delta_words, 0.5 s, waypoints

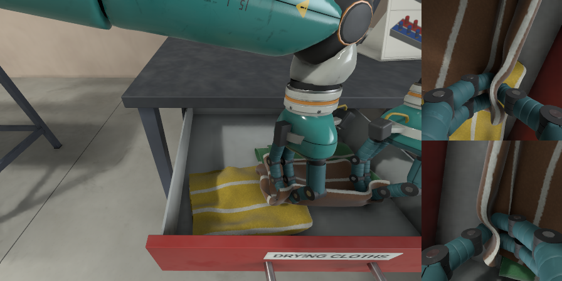R 284 271 173, -11 96 -24, -27 20 94, 0, tips 0 -7 146, 12 7 148, -12 12 145. L 136 264 166, 7 98 -21, 28 -22 -93, 0, tips 0 10 145, 12 -4 147, -12 -6 144. Base. Head 0 42. Camera 1041, 0 67 74, 100 0 0

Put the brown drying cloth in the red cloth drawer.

R down 2 near 5 tipaway 0t500528481i500474486m500482491 L down 2 near 4 tipaway 0t500472483i500523486m500515492 B500500500 E500499
